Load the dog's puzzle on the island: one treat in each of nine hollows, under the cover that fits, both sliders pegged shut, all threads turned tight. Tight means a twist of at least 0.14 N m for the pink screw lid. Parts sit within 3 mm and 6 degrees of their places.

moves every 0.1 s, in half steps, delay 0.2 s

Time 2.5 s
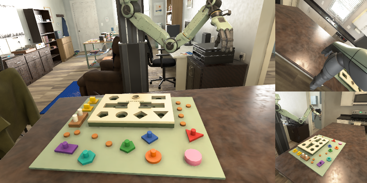C524 R617545491500600500507500400115t519487648i527625649m505626650r484626645e558548552

hold
Rm500498500
Ri497500500m500477498r500488501
Ri495500500m501448482r500451492
Ri493500499m502435455r502430465
Rm502452449r503439438
Rm502479463r504471444
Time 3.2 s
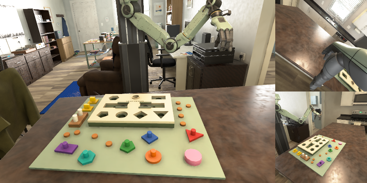C524 R617545491500600500507500400092t519487648i522624649m506573631r483577636e558548552

Rm501495485
Rm501498492
Rm500500495
R500494500m500500496r500500499
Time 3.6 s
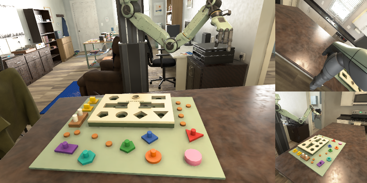C524 R617545491500600500507500400080t520487647i520621650m508552594r487548581e558548552

R500480500e500482500
R500468500e498466501
R498464501e498464501
R498476501e498474501
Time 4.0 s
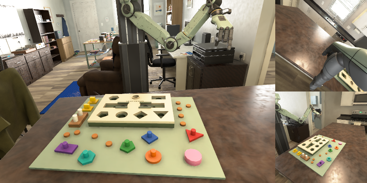C524 R618542491500600500507500400081t520487647i520621650m508552590r487548580e558547552

R500490500
hold
hold
hold
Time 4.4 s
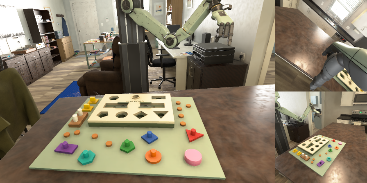C524 R617538491500600500507500400081t520487647i520621650m508552590r487548580e558541552

hold
B501500499
B507500496
B518500490
B531500484
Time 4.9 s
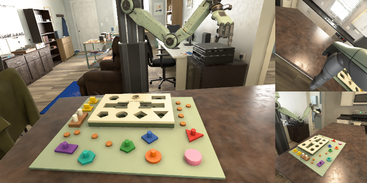C524 R617538491500600500507500400081t520487647i520621650m508552590r487548580e558541551

B541499478
R498504488 B548499474
B553499472
R498498501 B555499471
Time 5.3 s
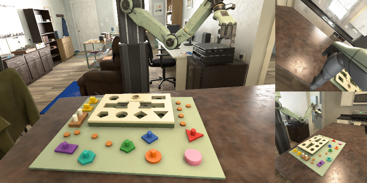C524 R611538469500600500501500400081t520487647i520621650m508552590r487548580e554541529

B553498471
B549499474
B542499479
B533499483
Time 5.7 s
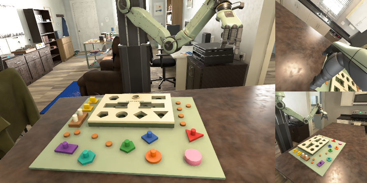C524 R598538434500600500492500400081t520487647i520621650m508552590r487548580e547541500

R502496508 B522499488
B511500495
hold
R501498506
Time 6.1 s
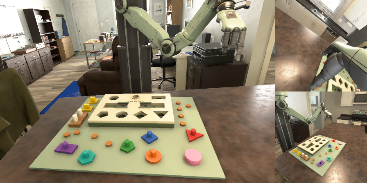C524 R590538416500600500488500401081t520487647i520621650m508552590r487548580e544541488

hold
hold
hold
hold
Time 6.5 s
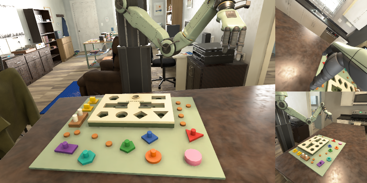C524 R590538417500600500488500401081t520487647i520621650m508552590r487548580e543541488

hold
R479500507500498500500t500501500i499500500
R464502509497496499500t500504501i500496500
R472502504t500507501i500493500
